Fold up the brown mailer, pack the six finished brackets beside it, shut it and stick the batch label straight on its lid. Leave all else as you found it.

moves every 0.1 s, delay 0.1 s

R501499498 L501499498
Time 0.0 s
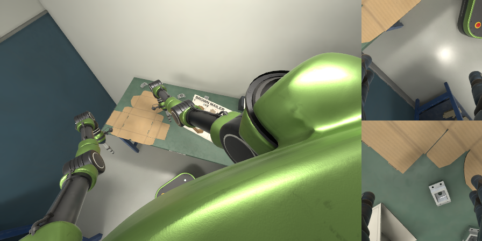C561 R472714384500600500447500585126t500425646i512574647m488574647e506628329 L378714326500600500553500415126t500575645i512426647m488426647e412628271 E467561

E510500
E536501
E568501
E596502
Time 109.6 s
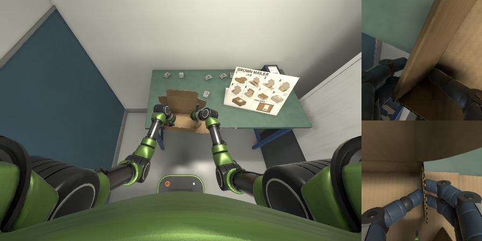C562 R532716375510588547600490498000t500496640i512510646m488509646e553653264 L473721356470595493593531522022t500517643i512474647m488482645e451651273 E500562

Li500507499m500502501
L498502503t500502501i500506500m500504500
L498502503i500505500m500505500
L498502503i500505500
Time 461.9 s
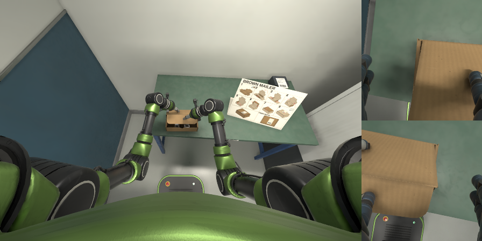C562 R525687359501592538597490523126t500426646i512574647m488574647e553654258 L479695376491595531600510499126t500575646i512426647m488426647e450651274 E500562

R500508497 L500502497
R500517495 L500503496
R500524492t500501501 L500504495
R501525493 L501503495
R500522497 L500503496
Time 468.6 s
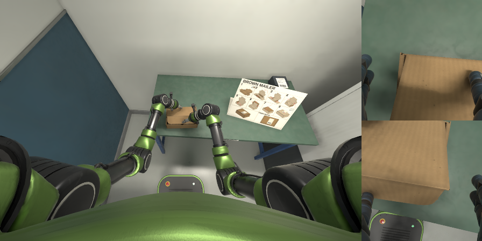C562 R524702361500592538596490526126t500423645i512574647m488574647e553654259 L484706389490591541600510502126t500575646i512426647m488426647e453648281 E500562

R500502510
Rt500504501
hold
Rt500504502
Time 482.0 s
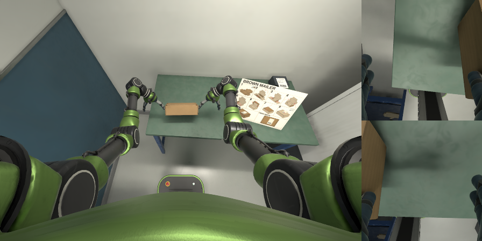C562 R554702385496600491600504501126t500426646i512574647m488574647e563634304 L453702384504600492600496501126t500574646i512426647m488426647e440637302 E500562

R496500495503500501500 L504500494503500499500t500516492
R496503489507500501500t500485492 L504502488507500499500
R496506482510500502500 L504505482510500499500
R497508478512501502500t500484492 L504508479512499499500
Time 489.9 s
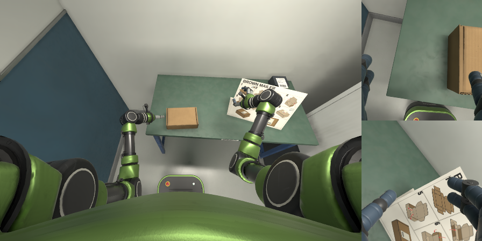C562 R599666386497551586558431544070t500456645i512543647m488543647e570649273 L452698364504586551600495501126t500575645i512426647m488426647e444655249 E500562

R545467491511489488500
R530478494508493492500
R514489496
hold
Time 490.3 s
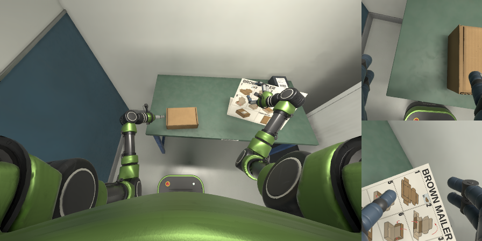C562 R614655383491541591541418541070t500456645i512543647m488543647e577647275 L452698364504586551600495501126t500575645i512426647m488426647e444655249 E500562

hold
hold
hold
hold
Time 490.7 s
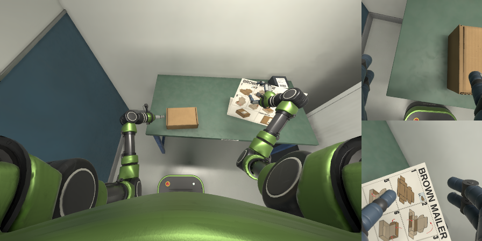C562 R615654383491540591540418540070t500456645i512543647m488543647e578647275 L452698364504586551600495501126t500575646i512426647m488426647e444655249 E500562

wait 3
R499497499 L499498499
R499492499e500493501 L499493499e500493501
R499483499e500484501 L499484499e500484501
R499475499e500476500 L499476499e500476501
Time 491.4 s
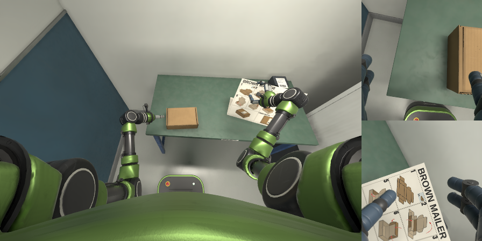C562 R615653383491540591540418540070t500456645i512543647m488543647e578647275 L452698364504586551600495501126t500575645i512426647m488426647e444655249 E500562

R499473498e500473500 L499473499e500473501
R499475498e500475500 L500475499e500475501
R499483498e500482500 L500483499e500482501
hold
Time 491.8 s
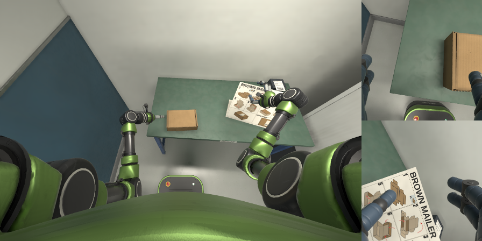C562 R615654383491540591540418540070t500456645i512543647m488543647e578647275 L452698364504586551600495501126t500575645i512426647m488426647e444655249 E500562

hold
L499499499
hold
hold
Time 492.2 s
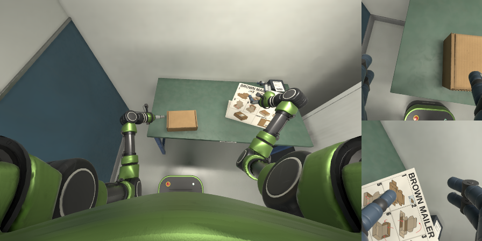C562 R615654383491540591540418540070t500456645i512543647m488543647e578647275 L452698364504586551600495501126t500575645i512426647m488426647e444655249 E500562

hold
B502498500
B507493501
B513486503
B520478505
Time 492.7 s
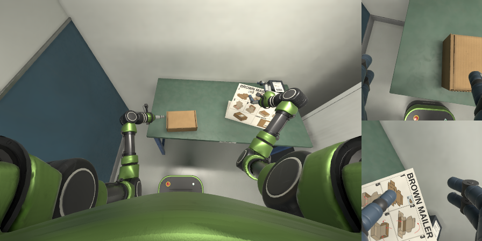C562 R616653384491540591540417540070t500456645i512543647m488543647e578647276 L453698364504586551600495501126t500575645i512426647m488426647e445655250 E500562

L503500502500500500500 B527471506
B533465506
B537460507
B541456508
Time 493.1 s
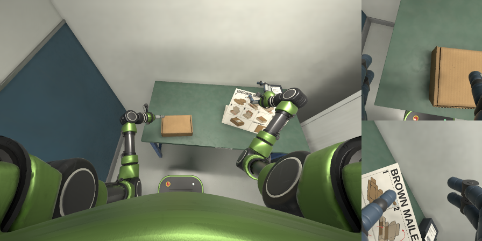C562 R616654383491540591540418540070t500456645i512543647m488543647e576647274 L452698364504586551600495501126t500575645i512426647m488426647e443655248 E500562

B544453509
B546451510
B548450510
B548449510
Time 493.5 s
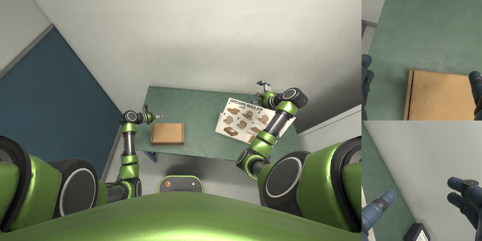C562 R615654383491540591540418540070t500456645i512543647m488543647e575647273 L452698364504586551600495501126t500575645i512426647m488426647e442655247 E500562

B547450509
B546452509
B543455509
R498498498 B539458508
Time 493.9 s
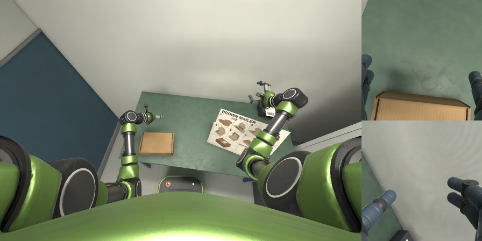C562 R615654383491540591540418540070t500456645i512543647m488543647e575647272 L452698363504586551600495501126t500575645i512426647m488426647e441655247 E500562

B534463507
B529469506
B523475505
B517482503
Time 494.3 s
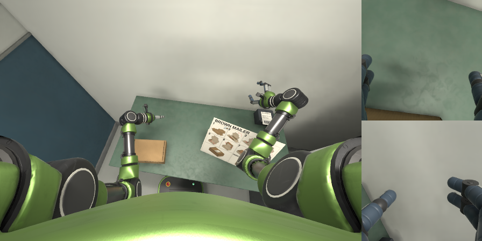C562 R615654382491540591540418540070t500456645i512543647m488543647e576647274 L451698363504586551600495501126t500575645i512426647m488426647e443655248 E500562

B510490502
hold
hold
hold
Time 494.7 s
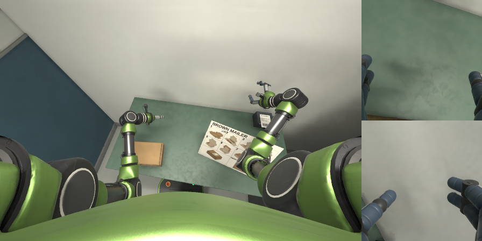C562 R614654382491540591540418540070t500456645i512543647m488543647e576647274 L451698363504586551600495501126t500575645i512426647m488426647e443655248 E500562

hold
hold
hold
hold
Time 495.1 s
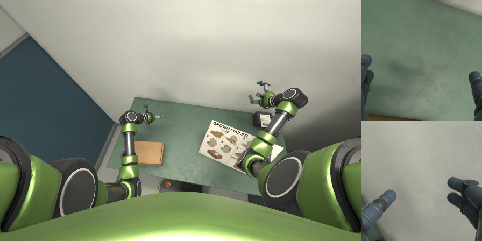C562 R615654383491540591540418540070t500456645i512543647m488543647e578647276 L452698364504586551600495501126t500575645i512426647m488426647e444655250 E500562

hold
hold
R510514492497500499500
R522531488494500497500
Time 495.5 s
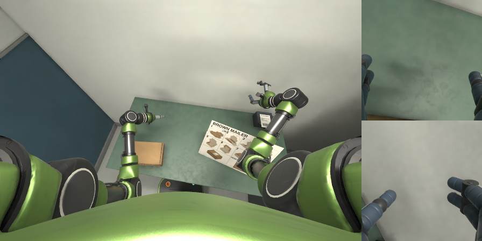C562 R615654383491540591540418540070t500456645i512543647m488543647e578647275 L452698363504586551600495501126t500575645i512426647m488426647e444655249 E500562

R532544484492500496500
R535547483492500496500
R536546481492501496500
R537544480492501495500
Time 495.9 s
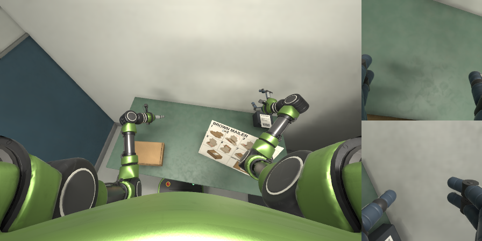C562 R626669378492548587537420547070t500456645i512543647m488543647e580647275 L452698364504586551600495501126t500575645i512426647m488426647e444655249 E500562

R537542479492501494500
R538541478493501493500
R538540476493500493500
R537540474492500492500
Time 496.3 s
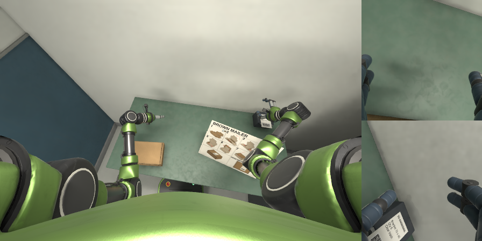C562 R639684371496556583532422554070t500456645i512543647m488543647e584645275 L452698364504586551600495501126t500575645i512426647m488426647e444655249 E500562

R535540472492499492500
R533541470491498491500
R532543470491498491500
R531543472492499489500
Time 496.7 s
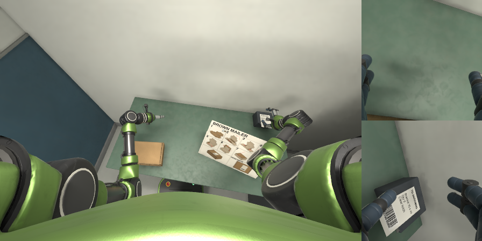C562 R651699361500564577523425562070t500456645i512543647m488543647e588644274 L452698364504586551600495501126t500575645i512426647m488426647e444655249 E500562

R533543476493501487500
R533541481494502486500
R524528488496503490500
R512514494498502494500
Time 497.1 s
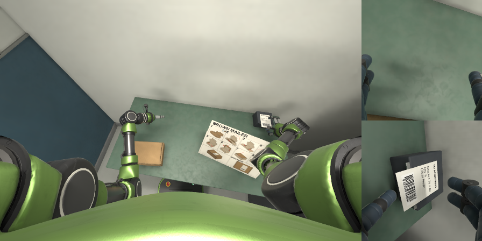C562 R663714353509569572514428568070t500456645i512543647m488543647e592642275 L452698364504586551600495501126t500575645i512426647m488426647e444655249 E500562

hold
hold
hold
R499498499
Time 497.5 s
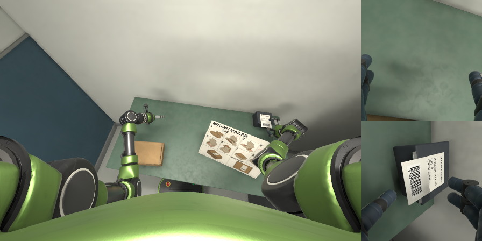C562 R665716353513569571512428568070t500456645i512543647m488543647e593642275 L452698364504586551600495501126t500575645i512426647m488426647e444655249 E500562

hold
R499502502t500503500i500498500m500498500
R498509507t500510499i500493499m500493499
R498513511t500505500i500495500m500495500
R499511513t500510499i500492499m500492499
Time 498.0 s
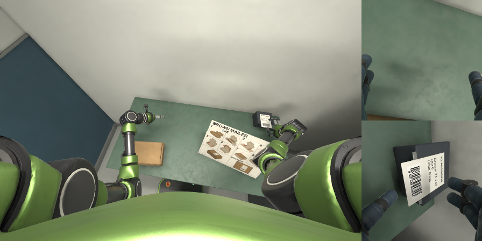C562 R665717353513569571512428568065t500459645i512541647m488541646e594641276 L452698364504586551600495501126t500575645i512426647m488426647e444655249 E500562

R501506514t500501500i500497500m500497500
R502503514t500507500i500495500m500495500
R501501512t500513498i500490499m500490499
R501499509t500502500i500499500m500499500
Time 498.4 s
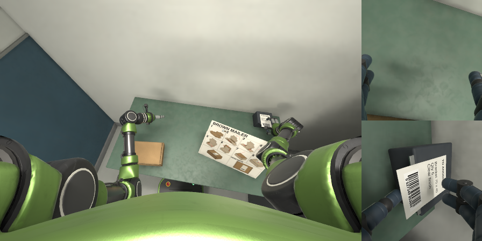C562 R666721359513569571512428568050t500467645i512534646m488534646e599636282 L452698364504586551600495501126t500575645i512426647m488426647e444655249 E500562

R499497504t500509498i500492499m500492499
R500494501t500496502i500500501m500500501
R499495498t500500501
R499497497t500502500i500498500m500499500
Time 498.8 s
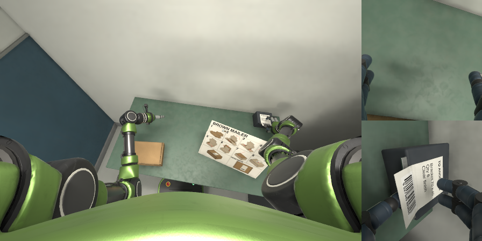C562 R666720361513569571512428568037t500474644i512528646m488528646e599635283 L452698364504586551600495501126t500575645i512426647m488426647e444655249 E500562

Rt500506498i500495499m500496499
R498500496t500507499m500495499
R498501496t500502501i500496500m500496500
R498502496i500497501m500497501
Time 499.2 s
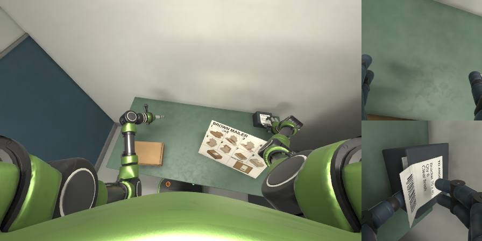C562 R666720360513569571512428568032t500477644i512525646m488526645e599636282 L452698364504586551600495501126t500575645i512426647m488426647e444655249 E500562

R499501497t500502501i500497501m500497501
R499501496i500496501m500497501
R499501496t500504500i500495500m500496500
R498502496t500504500i500495500m500495500
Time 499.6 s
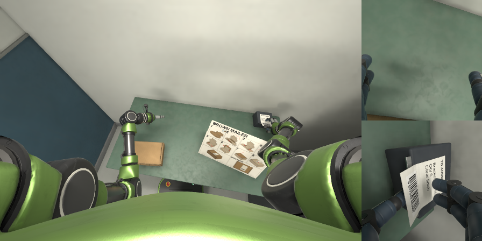C562 R666721359513569571512428568026t500479645i512522647m488522646e598636281 L452698364504586551600495501126t500575645i512426647m488426647e444655249 E500562

R498502497t500504500i500494500m500495500
R498502496t500504500i500495500m500495500
R499502496t500504500i500495500m500495500
R499501496t500504500i500495500m500495500
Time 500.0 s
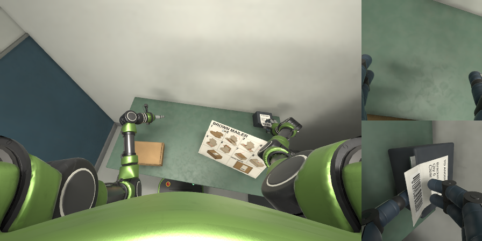C562 R665722358513569571512428568016t500484645i512516647m488517647e598636281 L452698364504586551600495501126t500575645i512426647m488426647e444655249 E500562

R498501496t500504500i500495500m500495500
R498501496t500504500i500494500m500495500
R498501497t500504500i500494500m500495500
R499500498t500504500i500494500m500495500
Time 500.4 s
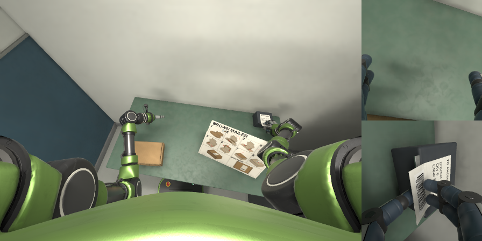C562 R665723357513569571512428568006t500488645i512510647m488512647e598637280 L452698364504586551600495501126t500575645i512426647m488426647e444655249 E500562

R499498499t500504500i500499499m500495500
R499494500t500505500i500499499m500495500
R499490500t500507497i500492497m500495498
R499488500t500517490i500482492m500486492
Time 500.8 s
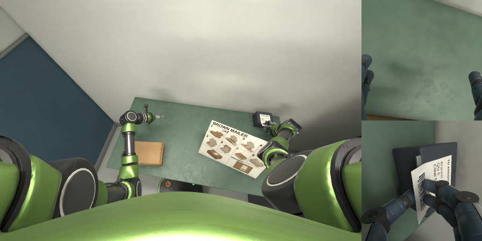C562 R665723357513569571512428568000t500491646i512508647m488508648e598637280 L452698364504586551600495501126t500575645i512426647m488426647e444655249 E500562

R499486499t500525483i500475487m500478487
R499484498t500527482i500475486m500477486
R499481498t500524484
R498479496
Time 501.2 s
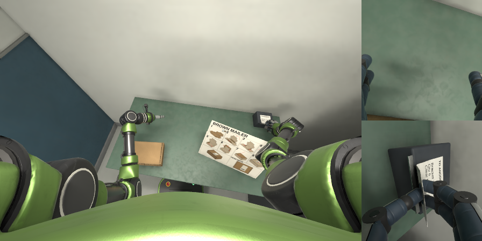C562 R665719357513570571512428568000t500495643i512505646m488506646e596638279 L452698364504586551600495501126t500575645i512426647m488426647e444655249 E500562

R498475494
R498473492
R498469490
R498465489
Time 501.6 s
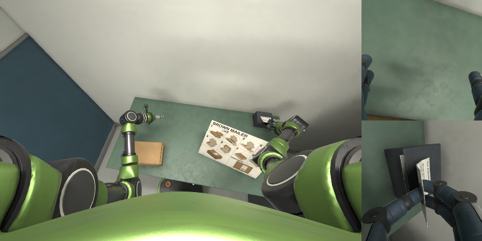C562 R665711356513570571512428569000t500495643i512505646m488506646e593641276 L452698364504586551600495501126t500575645i512426647m488426647e444655249 E500562

R497463488
R497461488
R497468490
R498480494
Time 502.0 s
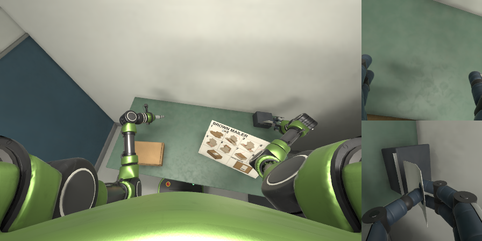C562 R664699352513570571512428568000t500495643i512505646m488506646e590644273 L452698364504586551600495501126t500575645i512426647m488426647e444655249 E500562

hold
hold
R499498499
hold
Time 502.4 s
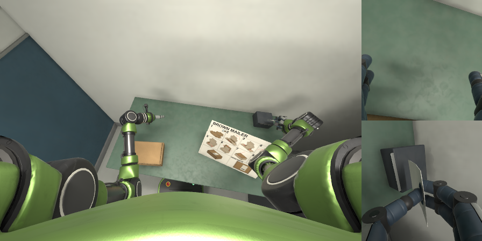C562 R664694351513569571512428568000t500495643i512505646m488506646e590644272 L452698364504586551600495501126t500575645i512426647m488426647e444655249 E500562

R496497500
R480491507
R462484516t500523486i500475486m500478487
R448480522499500500500
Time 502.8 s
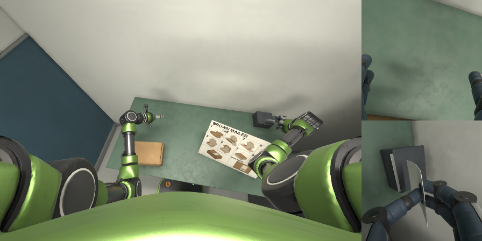C562 R662694352513569571512428568000t500495643i512505646m488506646e588645272 L452698364504586551600495501126t500575645i512426647m488426647e444655249 E500562

R442479523
R440480522
R440481521
R440482521500499499500
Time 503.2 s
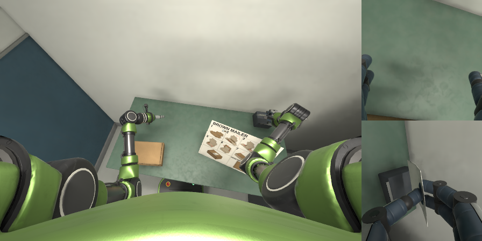C562 R644687360513570570512429569000t500495643i512505646m488506646e580648271 L452698364504586551600495501126t500575645i512426647m488426647e444655249 E500562

R440483521
R439484520
R439484519501498499500
R438484517502498499500
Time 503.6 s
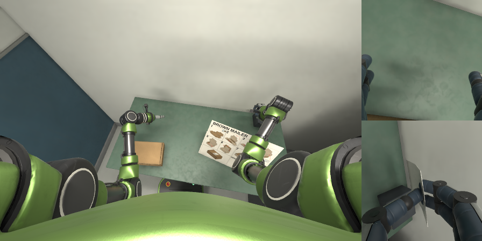C562 R624681368514570570511429570000t500495643i512505646m488506646e571650271 L452698364504586551600495501126t500575645i512426647m488426647e444655249 E500562

R438485516502498499500 L499501498499500501500
R438485515502498500500 L496506489494503504500
R437487513502498500500 L493512478489505508500
R436488511503498500500 L489515470484506511500
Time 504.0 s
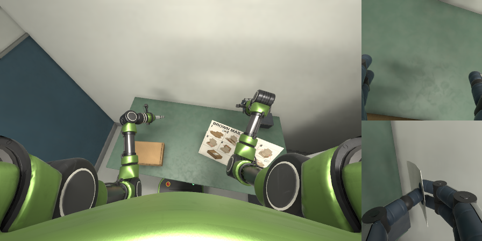C562 R603676374514569571509428568000t500495643i512505646m488506646e565651270 L452699363503587549600496500126t500575645i512426647m488426647e444655249 E500562

R436488509503498499500 L487514469483505512500
R436489506503498499500 L489509477487504509500
R435491503503498500500 L494504488493502505500
R435493499503498501500
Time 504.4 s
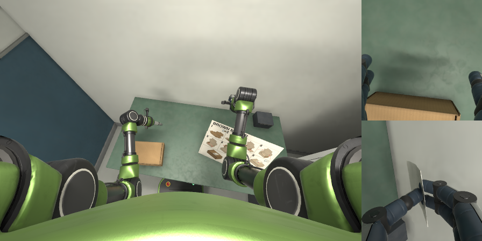C562 R581672378513567573507426567000t500495643i512505646m488506646e560652269 L448704353494594533599509494126t500575645i512426647m488426647e444655250 E500562

R435494496503498501500
R436496491503498501500
R436498487503497501500
R437501483
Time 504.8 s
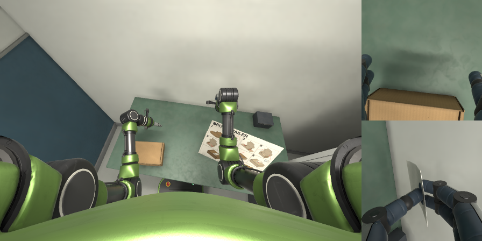C562 R559670378512564576506423564000t500495643i512505646m488506646e555652266 L447704352493595531599510493126t500575645i512426647m488426647e444655250 E500562

R438503479
R440507475500498501500
R443510471t500522487m500477487
R446513467500498501500
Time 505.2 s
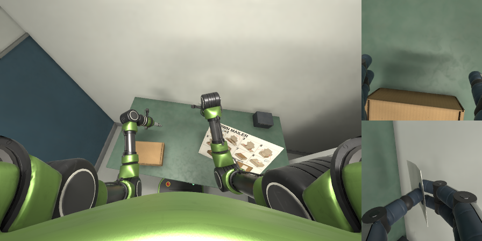C562 R537671372510563577505422563000t500495643i512505646m488506646e552653261 L447704352493595531599510493126t500575645i512426647m488426647e445655250 E500562

R448516463
R451518460499498500500
R454521459
R456523457499498500500
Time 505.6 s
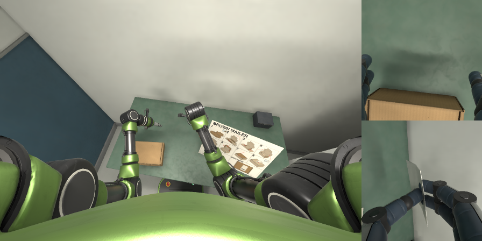C562 R519676361509563577504423563000t500494643i512505646m488505646e551654255 L447704352493595531599510493126t500575645i512426647m488426647e445655250 E500562

R458525457
R459526457500498501500
R459528457501497501500
R457528458502496502500
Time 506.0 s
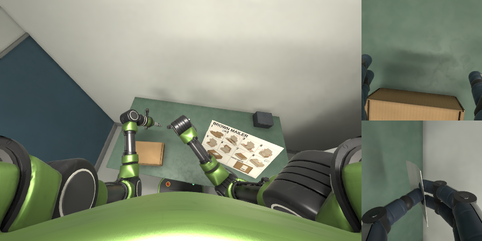C562 R504685347508564577503423564000t500494643i512505646m488505646e553655249 L447704352493595531599510493126t500575645i512426647m488426647e445655250 E500562

R459526462502496503500
R470517473502497502500
R485509486
R496502495500499501500
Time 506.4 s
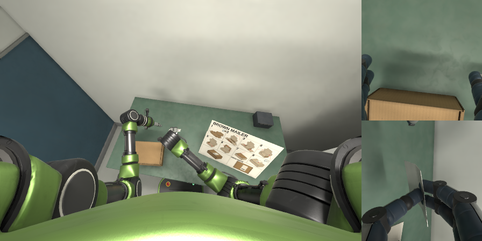C562 R490694334504562579502421562000t500494643i512505646m488505646e554655247 L447704353493595531599510493126t500575645i512426647m488426647e445655251 E500562

hold
hold
Ri500475485m500476486
hold
